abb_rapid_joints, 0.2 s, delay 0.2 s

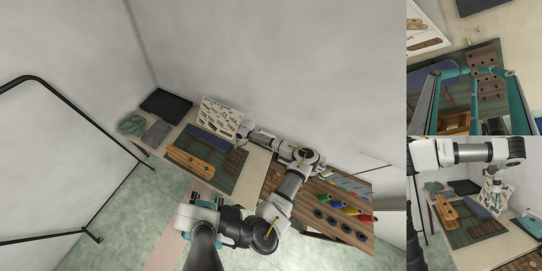R joints 95 34 -118 97 91 -64 -146, 595 -162 941, -1 0 -100, -89 -46 0, 23, tips 0 -18 199, 16 9 199, -16 9 199. Torso joints 483. Base. Camera 43 8 1992, 48 12 -87, 23 -97 0
MoveAbsJ [95.3,34.2,-118.4,97.3,91.3,-64.4,-145.9], vmax, fine, tool0;
g_MoveTo 23.5;
Set_thumb [0.0,-18.0,199.3];
Set_index [15.6,9.2,199.3];
Set_middle [-15.8,9.1,199.5];
Set_torso [483.4];
Set_base [0.0,0.0,0.0];

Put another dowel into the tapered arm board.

MoveAbsJ [87.6,29.4,-117.2,73.0,96.1,-62.1,-148.8], vmax, fine, tool0;
g_MoveTo 23.9;
Set_thumb [0.0,-18.2,199.4];
Set_index [15.9,9.5,199.4];
Set_middle [-15.5,8.8,199.9];
Set_base [0.0,-0.1,0.0];
